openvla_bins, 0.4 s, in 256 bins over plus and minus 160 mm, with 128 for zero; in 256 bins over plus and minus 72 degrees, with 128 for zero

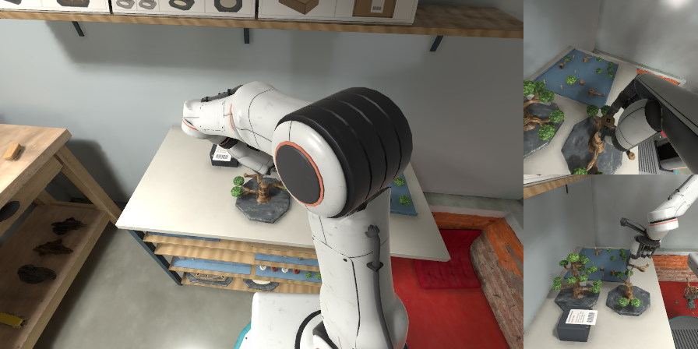R 8 -35 785, 7 37 93, 98 16 -14, 14, tips 23 41 176, 22 89 178, 9 64 89, -15 61 80, -31 60 72. Base. Camera 786, 0 -65 -76

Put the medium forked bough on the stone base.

128 162 167 128 128 128 0 127 129 128 128 128 128 128 128 128 128 128 128 128 128 128 128 128 128
